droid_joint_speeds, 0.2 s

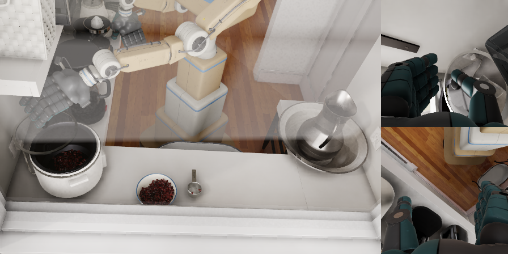R joints -10 -5 125 -5 -115 -96, 305 -243 42, 0 0 -100, 0 100 0, 156, tips 0 -96 181, 43 93 184, 14 93 184, -14 93 184, -43 93 184. L joints 56 4 42 9 -31 25, 902 92 258, 88 -19 -44, -48 -33 -81, 31, tips 0 30 181, 43 -26 184, 14 -26 184, -14 -26 184, -43 -26 184. Torso joints 734. Camera 1168 918 1166, -51 -40 -76, -72 69 12

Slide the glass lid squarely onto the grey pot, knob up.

[0.00, 0.00, 0.00, 0.00, 0.00, 0.00, 0.00, 0.000, 0.000, 0.000, 0.000, 0.000, 0.000, 0.000, 0.000, 0.000, 0.000, 0.000, 0.000, 0.000, 0.000, 0.000, -0.05, 0.04, 0.08, 0.07, -0.05, -0.06, 0.80, 0.000, 0.000, 0.000, 0.000, 0.000, 0.000, 0.000, 0.000, 0.000, 0.000, 0.000, 0.000, 0.000, 0.000, 0.000, 0.000]
